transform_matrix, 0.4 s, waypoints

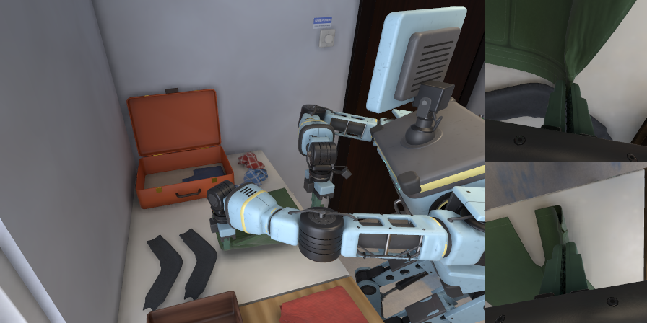R 382 3 163, 0 0 -100, -40 92 0, 2. L 673 129 76, 1 -1 -100, -41 91 -2, 4. Base. Camera 488 760 773, 16 -85 -50, -99 -16 -3
right matrix: -0.917 -0.400 0.004 0.382 -0.400 0.917 -0.003 0.003 -0.002 -0.004 -1.000 0.163; gripper: 0.002
left matrix: -0.912 -0.411 0.013 0.673 -0.411 0.912 -0.012 0.129 -0.007 -0.016 -1.000 0.076; gripper: 0.004
base: 0.000 0.000 0.000

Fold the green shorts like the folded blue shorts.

right matrix: -0.917 -0.400 0.003 0.382 -0.400 0.917 -0.005 0.002 -0.001 -0.006 -1.000 0.163; gripper: 0.000
left matrix: -0.912 -0.411 0.013 0.673 -0.411 0.912 -0.013 0.129 -0.006 -0.017 -1.000 0.076; gripper: 0.001
